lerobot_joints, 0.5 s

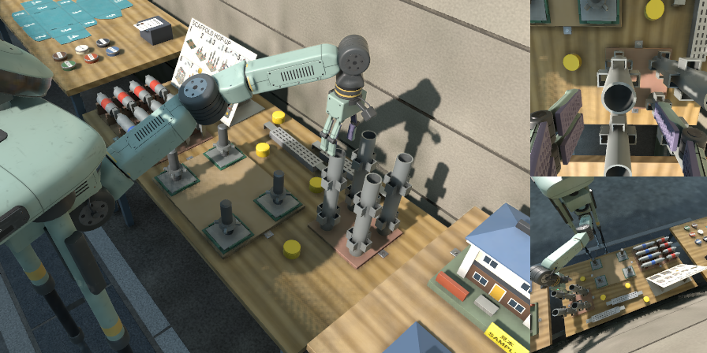R joints 16 113 89 44 74 107 46, 724 -407 1035, 0 0 -100, 95 -31 0, 72. Torso joints 602. Base. Camera -138 -726 1770, 61 39 -69, 54 -84 0
{"j1.pos": 15.5, "j2.pos": 113.5, "j3.pos": 89.0, "j4.pos": 43.9, "j5.pos": 73.9, "j6.pos": 107.5, "j7.pos": 45.8, "grip.pos": 60, "t1.pos": 602.0, "forward.pos": 0.0, "left.pos": 0.0, "turn_left.pos": 0.0}

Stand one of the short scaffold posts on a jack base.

{"j1.pos": 12.2, "j2.pos": 110.8, "j3.pos": 89.0, "j4.pos": 51.1, "j5.pos": 74.1, "j6.pos": 103.6, "j7.pos": 42.6, "grip.pos": 60, "t1.pos": 602.0, "forward.pos": 0.1, "left.pos": 0.1, "turn_left.pos": 0.0}
